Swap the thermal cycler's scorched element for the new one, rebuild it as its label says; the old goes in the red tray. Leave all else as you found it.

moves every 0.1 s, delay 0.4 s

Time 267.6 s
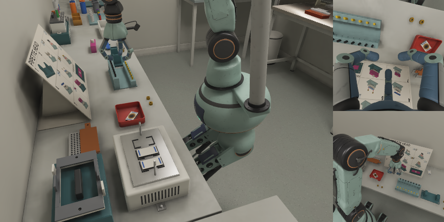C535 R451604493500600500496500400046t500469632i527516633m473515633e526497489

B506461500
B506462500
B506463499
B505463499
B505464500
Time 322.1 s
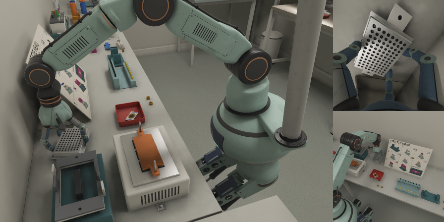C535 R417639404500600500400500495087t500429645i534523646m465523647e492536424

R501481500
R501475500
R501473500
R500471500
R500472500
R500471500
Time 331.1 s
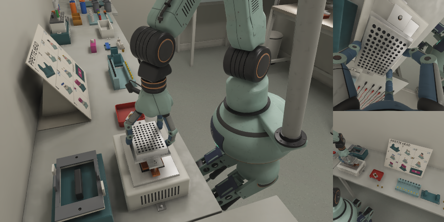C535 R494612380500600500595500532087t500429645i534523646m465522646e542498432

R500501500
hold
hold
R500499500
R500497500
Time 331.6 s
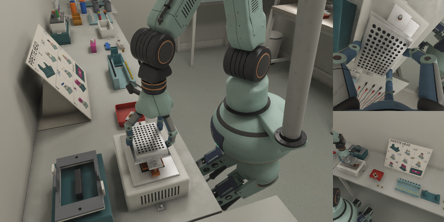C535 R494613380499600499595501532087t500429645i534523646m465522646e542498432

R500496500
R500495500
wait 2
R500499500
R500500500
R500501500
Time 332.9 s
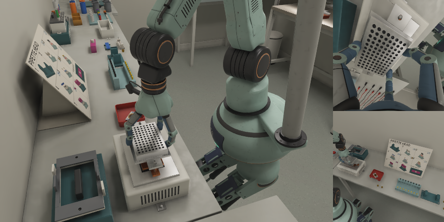C535 R494613380500600500595500532087t500429645i534523646m465523646e542498431

R500497500
R500496500
R500495500
hold
R500498500500499501500
hold
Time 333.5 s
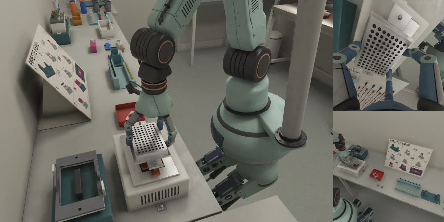C535 R494613380500600500595500532087t500429645i534523646m465522646e542498432

R500500500
R500501500
R500501500
R500501500
R500502500
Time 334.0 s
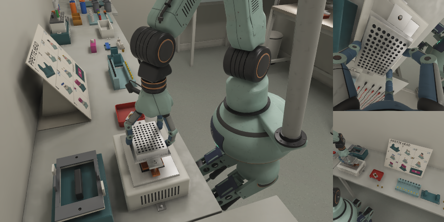C535 R494612380499600500595501533087t500429645i534523646m465522646e542498432

R501501500500500500500
hold
R500501500
hold
hold
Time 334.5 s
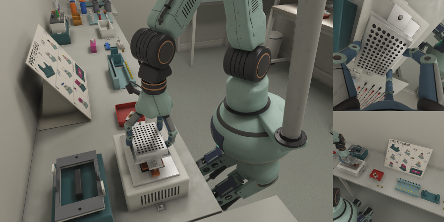C535 R494613380499600499595501532087t500429645i534523646m465522646e542498432

R500499500
R500497500
R500496500
R500495500
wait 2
R500499500
R500500500
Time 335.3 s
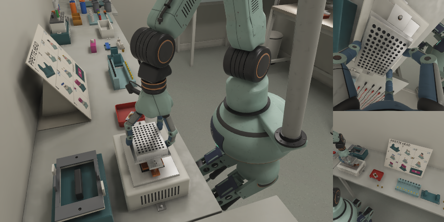C535 R494613380500600500595500532087t500429645i534523646m465522646e542498432

R500501500
R500501500
R501501500
R501501500
hold
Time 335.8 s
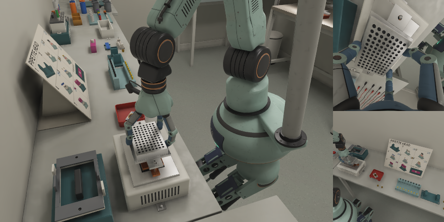C535 R494613380500600500595500533087t500429645i534523646m465522646e542498432

R500501500
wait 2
R500499500
R500497500
R500496500500501500500
R500495500
R500496500500501500500
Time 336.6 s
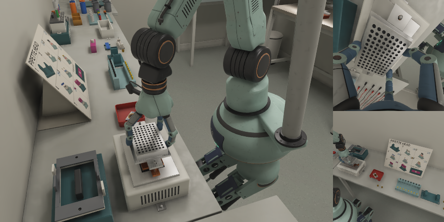C535 R494613380499600499595501532087t500429645i534523646m465522646e542498432

R500498499500501500500
hold
R501500500500501501500
R501501500
R500501500
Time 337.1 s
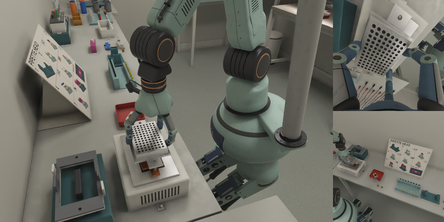C535 R494612380500600500595500531087t500429645i534523646m466522646e542498432

R500501500
R500502500
hold
hold
R500499500
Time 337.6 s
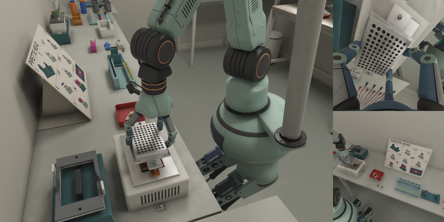C535 R494613380499600500595501530087t500428645i534522646m466522646e542498431

R500497500
R500496500500499500500
R500495501500498500500
R500496501500498500500
R500498500500498501500
R500499500
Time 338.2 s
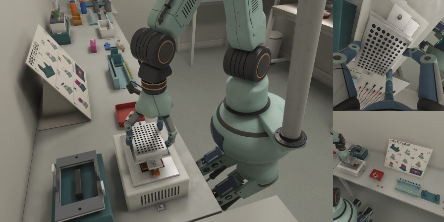C535 R494613380500600500595501531086t500428645i534523646m466522646e542498432

R500500500
R500501500
R500501500500499500500
R500501500
R500502500
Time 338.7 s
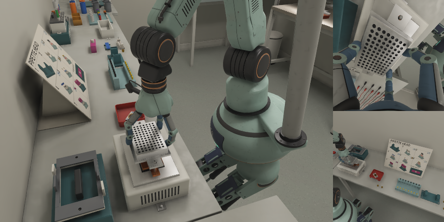C535 R494612380499600500594501533087t500428645i534523646m465522646e542498432

hold
hold
R500499500
R500497500
R501496499
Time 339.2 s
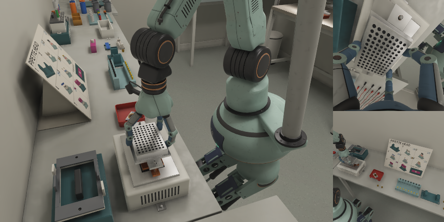C535 R494613380499600499594501533086t500428645i534523646m465522646e542498432

R501495499500500500500
R501496499500501501500
R501497498500501501500
R501499498
R500500499
R500501499
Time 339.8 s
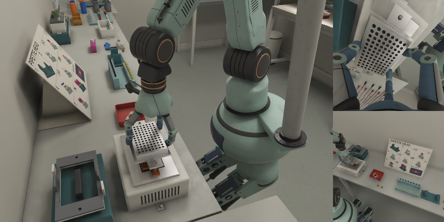C535 R494612380500600500594500533086t500428645i534523646m465522646e542498432

R500501499
R501502499
R501502499
hold
hold
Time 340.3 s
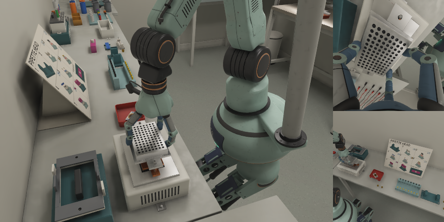C535 R494613380499600500595501532086t500428645i534523646m466522646e542498431

R500499499
R500497499
R500496499
R500495500
R500496501
hold
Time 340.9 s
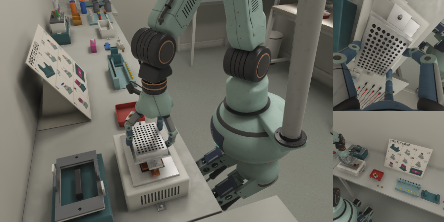C535 R494613380499600500595501532086t500428645i534522646m466522646e542498432

R500499501
R500500501
R500501501
R500501500
R500501500
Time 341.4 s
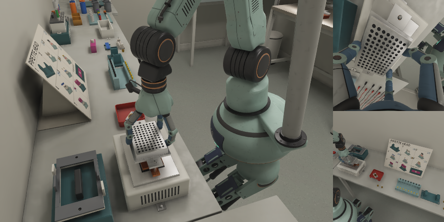C535 R494612380499600500595501532086t500428645i534523646m466522646e542498432

R500501500
R500500500
hold
hold
R500502500
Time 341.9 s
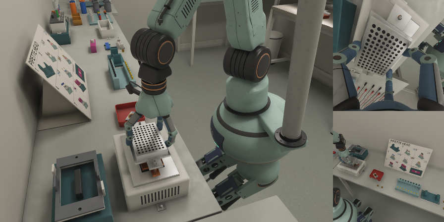C535 R494614380499600500595501532086t500428645i534523646m466522646e542498432

R500506500
R500508499
R500507499
R501506500
R500504500
R500501500
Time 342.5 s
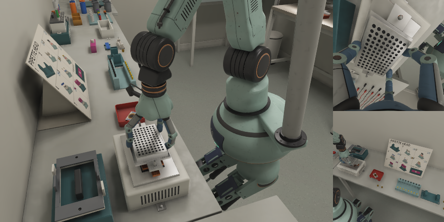C535 R494616380499600500595501532086t500428645i534523646m466522646e540499430

hold
hold
Rt500494501i519511500m481511500
Rt500496501i521512500m479512500
Rt500496501i521512499m479512499
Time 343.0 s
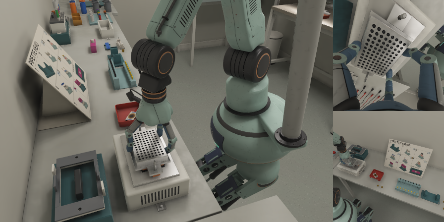C535 R494619380499600500595501532086t500428645i534523646m466522646e539499429

R500502501500500500500t500492499i513508498m487508498
Ri502500500m498500500
R500501500t500497499i497496500m503497500
Rt500503501i495495501m505495501
Rt500505501
Rm502498500
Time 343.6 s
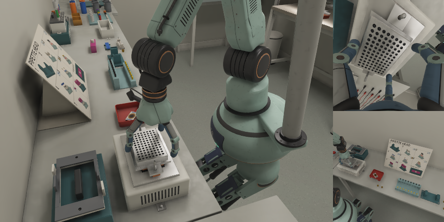C535 R494619380499600500595501532127t500420646i557535646m443535646e539499429

hold
Rt500501500
hold
R500498500t500505500i510505500m490506500
R500491500t500499500i515508500m485509500
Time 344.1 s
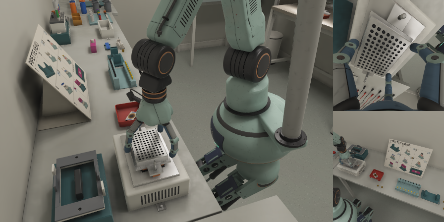C535 R494619380499600500595501532116t500423647i552530647m448530647e539499429

R499483500500501500500t500498500
R495474498500506500500
R488469495500512500500
R476476490500522499500
R464487485500532499500
R459497482500536500500
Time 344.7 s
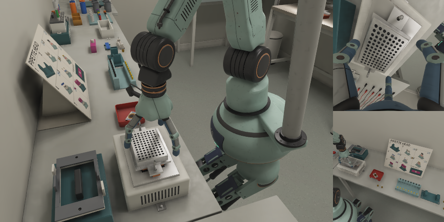C535 R493612380499600499596501528137t500423647i566538647m434538647e542498432

R459501482500537500500
R459503482500537500500
R459504483500537501500
R458505482499538501500
R459505482499538501500
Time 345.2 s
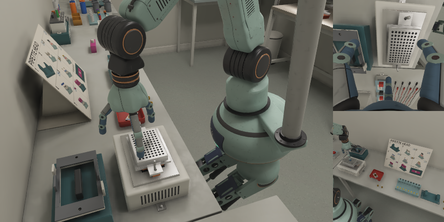C535 R475605372500600500596500472138t500423647i567538647m433539647e532503424

R460507483500537501500
R463511484500533501500
R474514488499524501500
R485515494499514501500
R494509498
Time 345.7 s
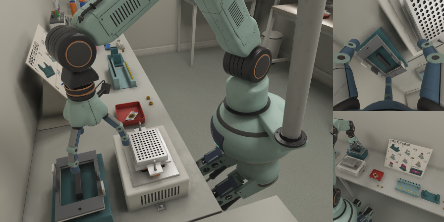C535 R455608363500600500560500420138t500423647i567538647m433539647e520512415

hold
R500500500500500500500
hold
hold
R501507500
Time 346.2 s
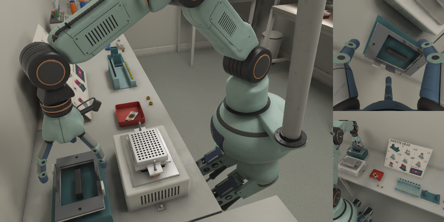C535 R445614359500600500533500405138t500423647i567538647m433539647e511522409

R501514500
R501518499
R500520499
R500516500
R500510500
R500505500
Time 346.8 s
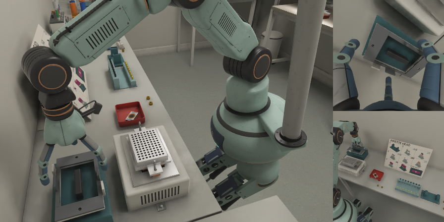C535 R445617359500600500533500405138t500423647i567538647m433539647e510523408

hold
hold
hold
Rt500513500i490494500m510494500
hold
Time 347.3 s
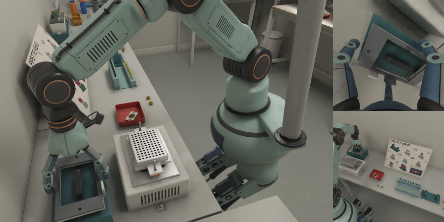C535 R445624359500600500533500405138t500423647i567538647m433539647e508525407

Ri491495500m510494500
Rt500501500i499500500m499500500
Rt500503502i488493502m512493502
Rt500514502i474486501m526486501
Rt500523501i465480498m536480498
Ri465482497m535483497
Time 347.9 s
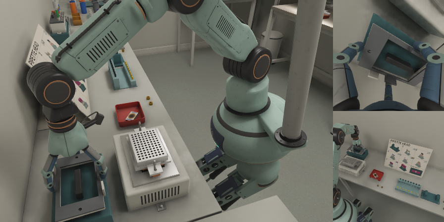C535 R445624359500600500533500405118t500434647i559534647m442533646e508525407

Ri465484497
hold
hold
Rm535485497
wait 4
R500501500
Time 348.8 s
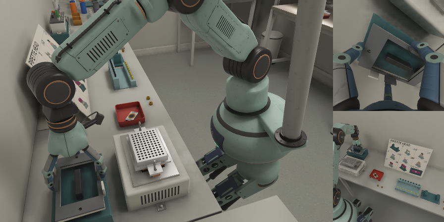C535 R445624359500600500533500405112t500436648i557530647m443531647e508525407

Ri464486497
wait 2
R501492501
R504482503m536486497
R515473510
R528469519499501500500
R537472526
R542477529
R544481529
R544484529
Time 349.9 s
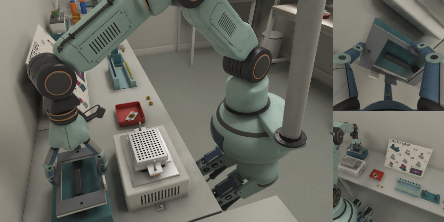C535 R449616362499600500532500405112t500437648i557531647m443531647e515517412

R544489530500501499500t500519500i463486497m537486497
R542494529
R534502524
R524510516
R512515507
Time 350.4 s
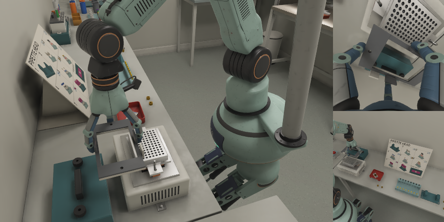C535 R470606376499600499532500405112t500437648i557531647m443531647e531503425

R503515502
R500508500t500518501i462487497m538486497
hold
hold
hold
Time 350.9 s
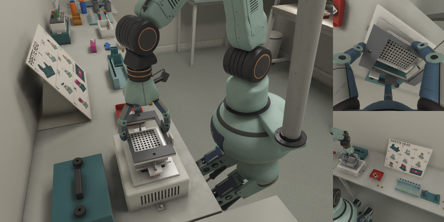C535 R486610386499600500531500405112t500437648i557531647m443531647e541498433

hold
R500499501
R500498502
R500499501t500516500i461486496m539486496
R500500500
R500502500
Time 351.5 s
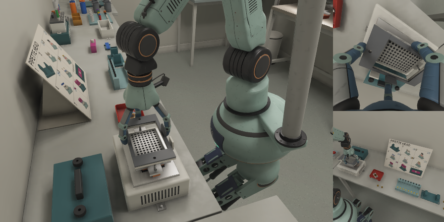C535 R486612386499600500531500405112t500438649i556531648m443531648e540498432

R500502500
R500502500
R500502500m539487496
hold
hold
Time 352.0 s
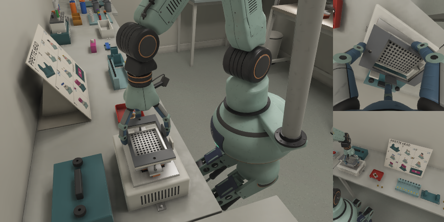C535 R486612387500600500531500405112t500438649i556531647m443531647e540498432

Rt500515500i462487496m539488496
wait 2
R500502500
R500506501i462488497
R500507501
R500505500
R500502500
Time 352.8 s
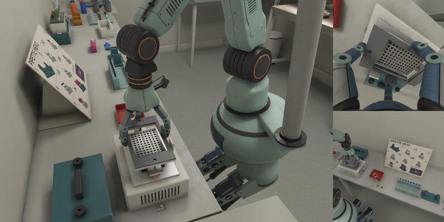C535 R486613387499600500531500405112t500438648i557531647m443532647e540498432

hold
hold
R500503500t500514500i461488496
R500508500
R500508500
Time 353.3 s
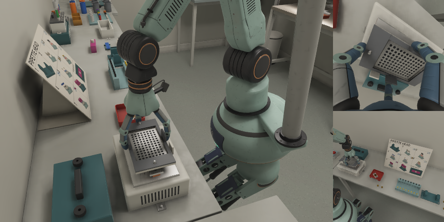C535 R486617387500600500531500405112t500438648i557531647m444532647e538499431

R500505500
hold
hold
Rt500513501i461489497m539488497
R501499500499499499500
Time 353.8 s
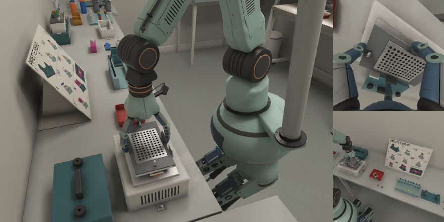C535 R485620387499600500531500405112t500438648i557531647m444532647e536500429

hold
Ri459488496
R500501500500500500500t500508501i476490500m524490500
Rt500503500i490497501m510497501
Rt500499500i501501500m499501500
